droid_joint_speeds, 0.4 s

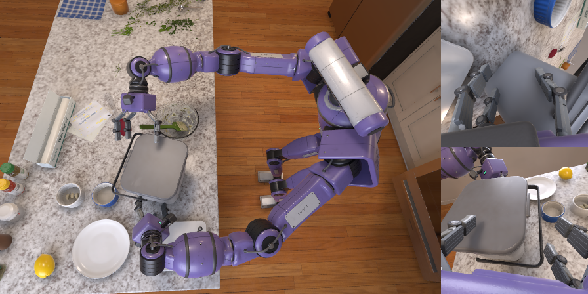R joints 110 33 -41 38 -67 78 -40, 786 93 1127, 2 84 -54, 91 -24 -34, 128. L joints 84 60 -25 47 -74 87 -130, 759 297 996, 21 -70 -68, 70 -38 61, 80. Torso joints 409. Camera 574 467 1940, -8 -40 -91, -100 3 7

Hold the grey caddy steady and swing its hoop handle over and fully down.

[0.09, -0.05, 0.00, -0.20, 0.01, 0.06, -0.08, 0.00, 0.01, -0.01, 0.00, -0.01, 0.00, 0.00, 0.00, 0.38, 0.000]
